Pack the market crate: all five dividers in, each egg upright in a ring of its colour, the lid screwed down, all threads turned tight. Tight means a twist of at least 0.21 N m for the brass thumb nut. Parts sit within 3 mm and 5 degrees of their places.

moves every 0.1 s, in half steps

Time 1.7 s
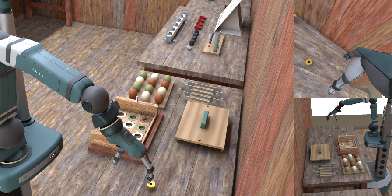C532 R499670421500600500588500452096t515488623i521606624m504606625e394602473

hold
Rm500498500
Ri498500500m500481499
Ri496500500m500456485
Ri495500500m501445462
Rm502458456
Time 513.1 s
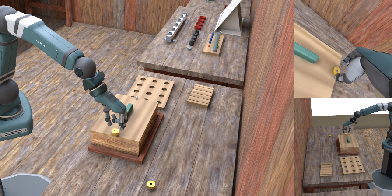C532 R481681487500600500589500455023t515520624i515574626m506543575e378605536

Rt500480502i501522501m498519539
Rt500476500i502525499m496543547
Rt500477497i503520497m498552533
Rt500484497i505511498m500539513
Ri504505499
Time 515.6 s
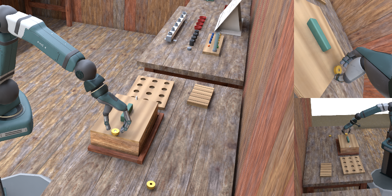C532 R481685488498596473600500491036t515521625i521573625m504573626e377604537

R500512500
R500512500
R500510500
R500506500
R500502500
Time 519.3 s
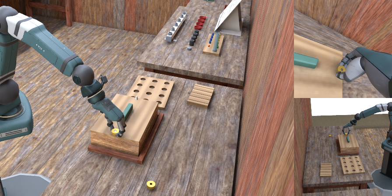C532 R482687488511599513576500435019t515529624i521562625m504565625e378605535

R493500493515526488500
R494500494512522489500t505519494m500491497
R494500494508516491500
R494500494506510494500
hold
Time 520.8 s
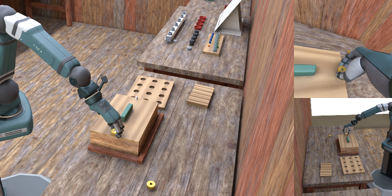C532 R481687488521596518566500425021t514528624i521562625m504567625e376604536

Rt500497500i500504500m500504500
Rt500492500i500509500m500508500
Rt501491500i500511500m500508500
Rt501494500i500508500m500504500
hold
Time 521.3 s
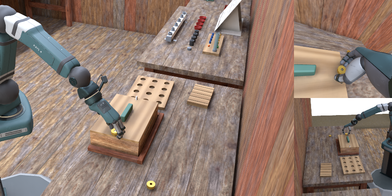C532 R481687488521596519566500425040t515519624i521574625m504575625e376604536

hold
hold
R498500499501502498500
R496500495503508495500
R494500494505510496500
hold
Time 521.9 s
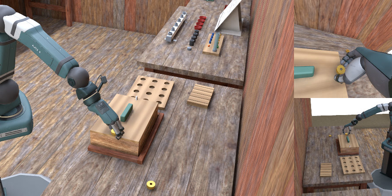C532 R481687487524595520562501422040t515519624i521574625m504575625e376604536

hold
hold
R502498501494494501500t500502500
R502498501489486505500t500509499i500496500m501497500
R502500504484478509500t500504500i500499500m501499500
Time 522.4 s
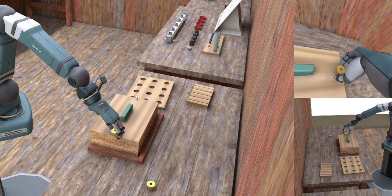C532 R481687487521596517568498426034t515524624i521573625m504573625e376604536

R502500504482474512500t501511498i499493499m500496499
R502500504481472511500t500496500i500501500m499500500
R502500504481472511500t500495501m500500501
R505498503481470511500t499493501i500503501m500501501
R504500505481470511500
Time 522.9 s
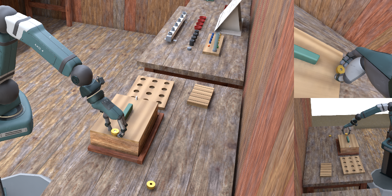C532 R481687487507600502585495448037t515521624i521573625m504573626e377604536

R502500504481470511500t500499500
R502500504481470511500
R504500505481470511500
R503500507481472511500
R501500506483474511500
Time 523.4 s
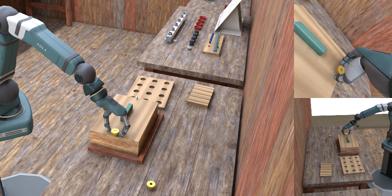C532 R481687488499599485596497473037t515520624i521573626m504573626e378605536

R499500504484476509500
R501500503488482507500
R501500503492488504500
hold
hold
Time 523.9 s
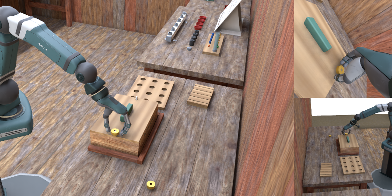C532 R481687488497597477599500486037t515520624i521573626m504573626e379605536

R500500500500500500500
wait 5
R498500499t500505500i500495500m500494500
hold
Rt500505500i500494500m500494500
Rt500504500i500494500m500494500
Rt500504500i500494500m500494500
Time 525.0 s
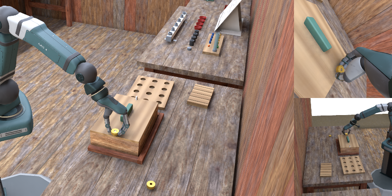C532 R481687488497597477599500485025t515526624i521566626m504565626e379605536

Rt500499500i500499500m500499499
Rt501509498i500494498m500497498
Rt501518495i500488496m501494497
Rt502525491i499484494m501491496
R500498500501502498500t502520493i499487495m501492497
R500498500504506498500t501515496i499490497m500494498
